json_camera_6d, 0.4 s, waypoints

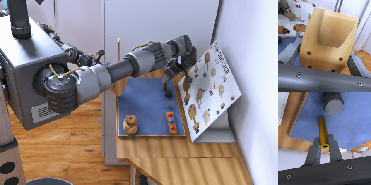R 131 -63 1702, -42 48 77, -66 43 -62, 16. L -92 -57 1595, 77 42 -47, -63 43 -65, 88. Base. Camera 1057, 6 -79 -61
{"right": {"position": [0.131, -0.063, 1.702], "rotation": [0.628, 0.767, -0.132, -0.656, 0.430, -0.621], "gripper": 0.016}, "left": {"position": [-0.092, -0.057, 1.595], "rotation": [0.070, -0.796, -0.601, -0.629, 0.432, -0.646], "gripper": 0.088}, "base": [0.000, 0.000, 0.000]}

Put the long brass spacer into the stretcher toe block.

{"right": {"position": [0.069, -0.159, 1.596], "rotation": [0.825, 0.561, 0.070, -0.321, 0.567, -0.759], "gripper": 0.000}, "left": {"position": [-0.092, -0.057, 1.595], "rotation": [0.069, -0.796, -0.601, -0.629, 0.433, -0.646], "gripper": 0.078}, "base": [0.000, 0.000, 0.000]}
